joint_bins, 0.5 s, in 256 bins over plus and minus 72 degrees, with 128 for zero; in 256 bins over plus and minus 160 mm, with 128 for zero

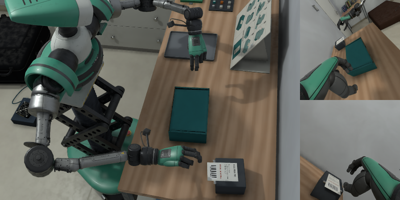R joints 49 75 -62 107 -41 -24 118, 617 -301 165, 75 13 -65, 64 11 76, 31, tips 15 24 124, 23 69 125, 6 70 125, -10 40 66, -21 39 60. L joints 65 53 -49 99 93 -75 -32, 511 167 174, -1 -1 -100, -35 94 -1, 44, tips 15 -17 124, 24 -76 125, 6 -76 126, -10 -40 66, -22 -39 60. Torso joints 250. Base. Camera 744 -859 1290, -26 56 -79, 95 29 -11

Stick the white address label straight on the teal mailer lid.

116 106 136 102 87 135 155 82 128 128 128 128 128 128 128 128 128 128 128 128 128 128 128 128 128 128 128 128 128 128 116 128 128 128 128 128 128 128 128 128 128 128 128 128 128 128 128 128 128 128
